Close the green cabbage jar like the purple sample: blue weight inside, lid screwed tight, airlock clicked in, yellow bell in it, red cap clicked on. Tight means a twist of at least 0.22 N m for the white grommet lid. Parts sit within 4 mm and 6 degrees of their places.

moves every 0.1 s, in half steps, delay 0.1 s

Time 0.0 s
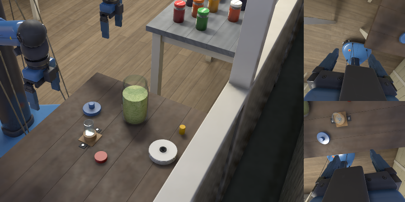C541 R423686461500600500458500409094e367649514 L466686567500600500458500409094e408651616

hold
B500498502
B500493508
B501485516
B501477523
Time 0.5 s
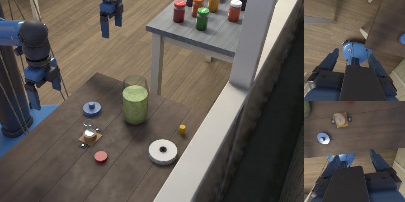C541 R425686461500600500460500408094e367649511 L466686568500600500460500408094e406651615

B501470530
B502464536
B503459542
B503454548
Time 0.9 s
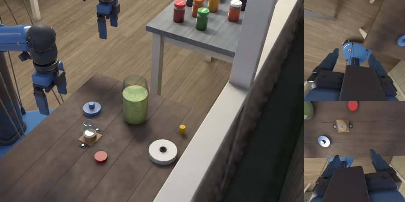C541 R433686455500600500470500404094e370649499 L462686565500600500471500404094e397651606

B504450552
B504447556
B505445558
B505443560
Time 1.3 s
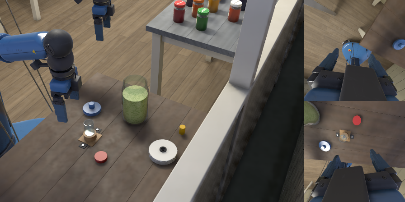C541 R447686448500600500487500401094e378649481 L457686562500600500488500401094e386651591

B505442560
B504443560
B504445558
L501500502 B504446556
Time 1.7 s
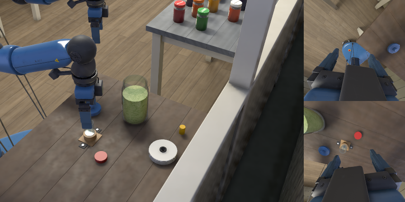C541 R463686443500600500506500400094e389649463 L452686556500600500506500400094e377651573

B504449553
B503454549
B503459544
B502464538
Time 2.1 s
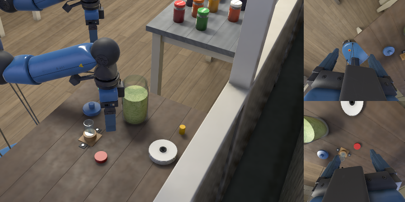C541 R476686442500600500520500402094e399649452 L449686552500600500520500402094e373651560

B502470531
B501476525
B500483518
B500491510
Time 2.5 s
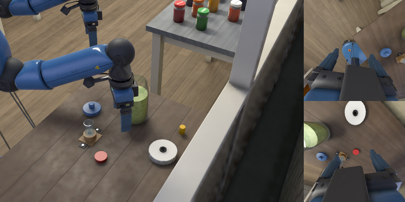C541 R485686442500600500529500404094e408649444 L447686549500600500529500404094e371651548

hold
hold
R487508526500496498460
R473520545502494496460
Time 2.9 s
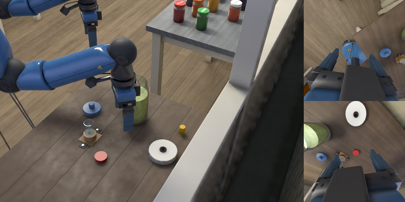C541 R484687445500600500531500405094e407650444 L447686550500600500530500405094e371651547

R460528561501490492460
R453534571503488492500
R452536576505486491473
R452536578505484489500
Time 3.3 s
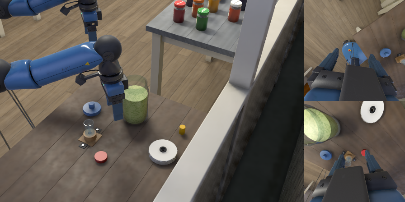C541 R476693457505600502537500407057e398652446 L447686549500600500530500405094e371651547

R450538580505484489500
R452540580507484489500
R452540578507482489500
R452540578507484491500
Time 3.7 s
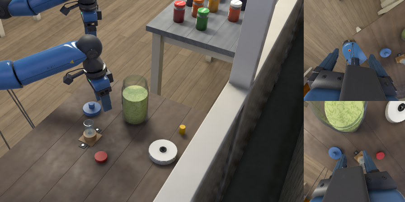C541 R464703477514599507551499414051e382653443 L447686550500600500530500405094e371651547

R452542578507484491500
R456542573507486493500
R464540560506490495500
R474536543506492495500
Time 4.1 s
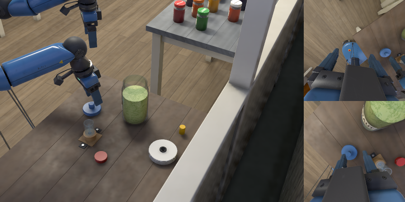C541 R455711491518598512558499419051e378653440 L447686549500600500530500405094e371651547

R486520522
R497506506
hold
hold
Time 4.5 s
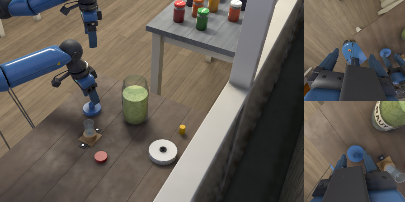C541 R453715496519597515560500420051e378653439 L447686549500600500530500405094e371651547

hold
hold
R500506498
R500516496
R500526496
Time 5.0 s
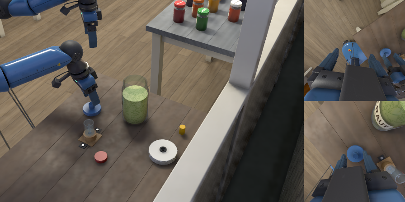C541 R453717495519597515560500420051e378653439 L447686550500600500530500405094e371651547

R500530498500498500460
R500526500500498500460
R500518500500500500460
hold
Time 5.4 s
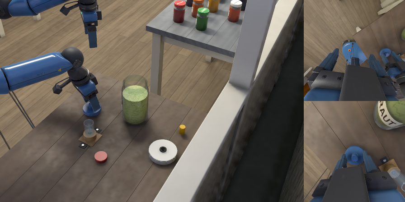C541 R453723495519597515561500421037e378653440 L447686550500600500530500405094e371651547

R500500500500500500463
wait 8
R500498500
hold
hold
R500472500500502500500
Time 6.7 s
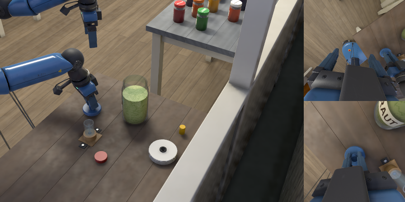C541 R453723495519597515561500421021e378653440 L447686550500600500530500405094e371651547

R502442500500504500500
R504420500500506500500
R508408497500508500500
R518404496500508500500
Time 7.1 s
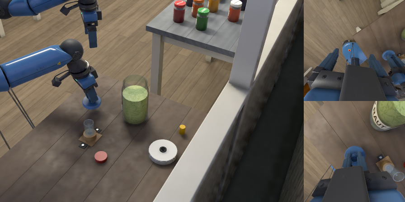C541 R454712495519597514559500419021e378653439 L447686550500600500530500405094e371651547

R526406495500510500500
R536408494500512500500
R545412491498512500500
R557420490498512500500
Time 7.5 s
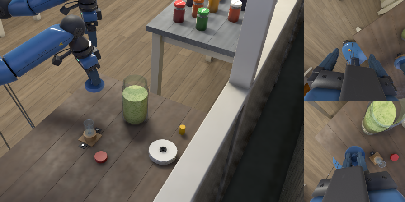C541 R460688494521597513551500414021e385653445 L447686549500600500530500405094e371651547

R565428489500512500500
R577440488500512500500
R585454485500510500500
R589474484500510498500
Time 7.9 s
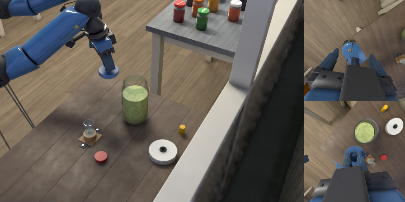C541 R476674491521597510543500410021e402651453 L447686550500600500530500405094e371651547

R589494484500510498500
R567518487500508500500
R539532492
R516524496500502498500
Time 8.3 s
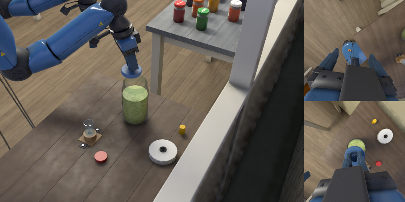C541 R492673488522597509538500407021e411648455 L447686550500600500530500405094e371651547

hold
hold
hold
hold
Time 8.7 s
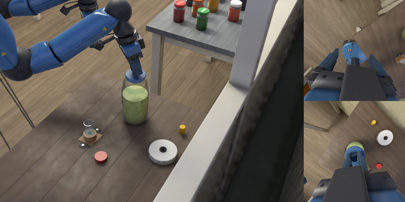C541 R494676487523597509537500407021e411648455 L447686549500600500530500405094e371651547

hold
R500500502
hold
hold
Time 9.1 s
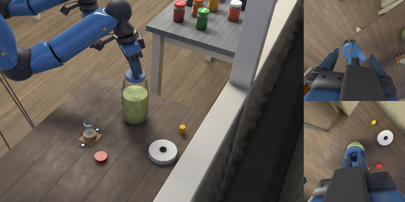C541 R494677488522597509537500407021e411648455 L447686550500600500530500405094e371651547

hold
R498510498
R496522498
R496530498
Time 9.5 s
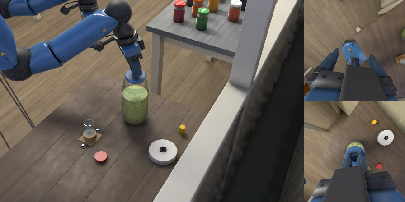C541 R494679488522597509537500407021e410648454 L447686550500600500530500405094e371651547

R498534498
R500536500
R500536500
R498536500
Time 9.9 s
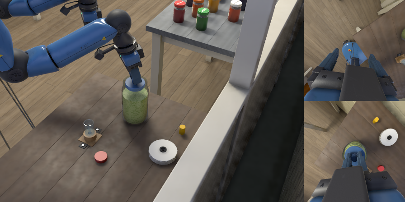C541 R493686488522597509537500407021e409649454 L447686549500600500530500405094e371651547

R498536500500500500510
R498528500500500500508
R500518500
R500508500
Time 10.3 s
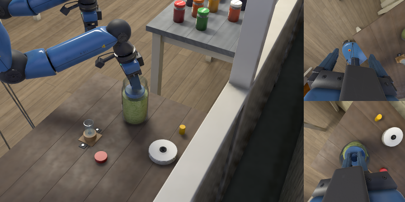C541 R493694488522597509537500407029e407649453 L447686550500600500530500405094e371651547

hold
hold
R500474500
R500450498500500500540
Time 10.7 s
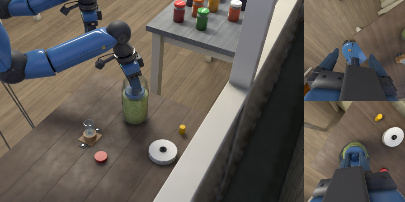C541 R493694487522597509537500407029e407649453 L447686550500600500530500405094e371651547

R501436494500500502540
R504434483498502504540
R517446454498504504540
R528464425497504506540
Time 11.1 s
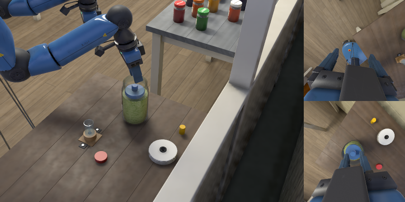C541 R494680485521597508536500407040e410648454 L447686550500600500530500405094e371651547

R532488410497506508540
R534508406497508508532
R530528410497506510500
R529542416497506510500
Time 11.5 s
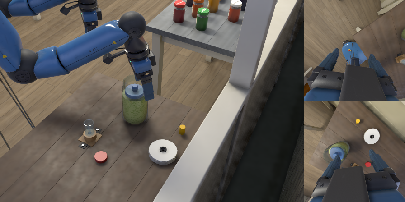C541 R502679465515599506532501405093e417646450 L447686549500600500530500405094e371651547

R526558425495508509500
R521570435495508509500
R516580448497506508500
R516586458497506508500
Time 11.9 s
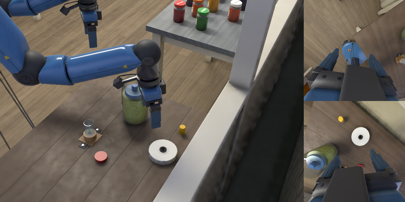C541 R507695448507600503526501403093e424644445 L447686550500600500530500405094e371651547

R509592469497506508500
R506592479497506506500
R503584488496506504500
R499566494498504502500
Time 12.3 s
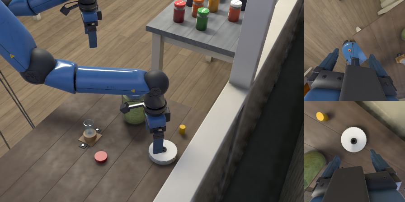C541 R509715442500600500522500402093e430640443 L447686549500600500530500405094e371651547

R500536498
R498510500500500500500
hold
R500498502
